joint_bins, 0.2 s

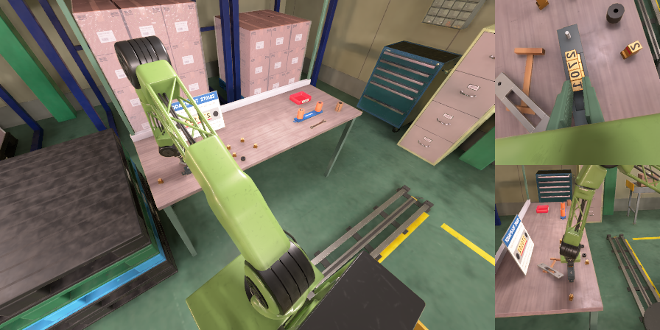R joints 0 58 108 -66 40 -22, 814 -142 41, -6 -59 -81, -99 11 0, 18. Torso joints 816. Base. Camera 2 145 886, 53 -42 -73, -62 -78 0

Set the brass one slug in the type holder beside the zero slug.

128 128 127 133 128 124 71 128 128 128 128
